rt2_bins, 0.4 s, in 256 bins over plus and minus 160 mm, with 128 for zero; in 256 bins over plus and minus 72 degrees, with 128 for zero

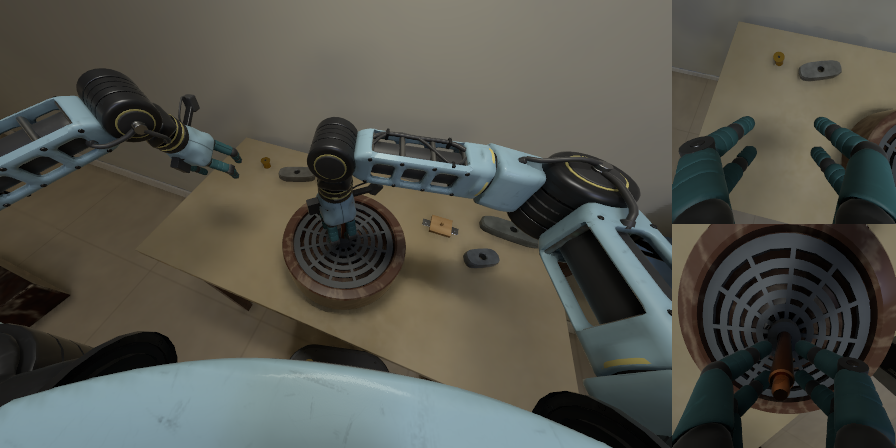R 392 42 137, 4 -1 -100, -90 -44 -3, 23, tips 18 -20 131, 19 19 131, -19 20 131, -19 -19 131. L 491 328 206, 48 -2 -88, -3 -100 0, 61, tips 19 39 131, 19 -38 131, -19 -39 131, -19 39 131. Base. Head 7 56. Camera 124 11 563, 55 7 -83, 12 -99 0

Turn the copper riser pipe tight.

0 123 122 128 128 128 178 204 128 128 128 128 128 128 128 128 128 128 128 128 128 128 128 128 128 128 115 128 128 128 128 128 128 128 128 128 128 128 128 128 128 128 128 128
